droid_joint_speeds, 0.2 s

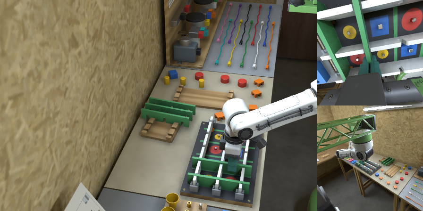R joints -104 76 107 77 -79 -71 22, 574 448 54, 0 0 -100, 1 -100 0, 8. Torso joints 553. Base. Camera 474 1520 1081, 25 -77 -59, -96 -28 -4

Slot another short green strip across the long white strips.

[0.01, -0.04, 0.01, -0.05, 0.03, 0.02, 0.03, 1.00, 0.002, 0.000, 0.000, 0.00]
